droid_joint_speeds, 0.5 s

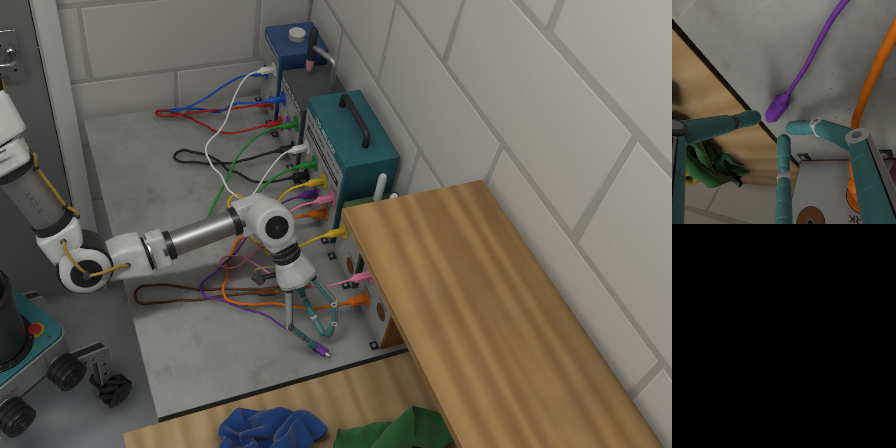R joints 1 27 28 84 -7 -82 -28, 334 -782 44, 0 -56 -83, 100 0 0, 22, tips 0 -35 199, 8 4 200, -7 4 200. Torso joints 482. Base. Camera -438 -1157 1372, 59 30 -75, 58 -81 13

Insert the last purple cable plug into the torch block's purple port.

[0.00, -0.02, -0.03, -0.11, -0.02, 0.11, 0.04, 0.88, 0.000, 0.000, 0.000, 0.000, 0.000, 0.000, 0.000, 0.000, 0.000, 0.000, 0.000, 0.000, 0.000]
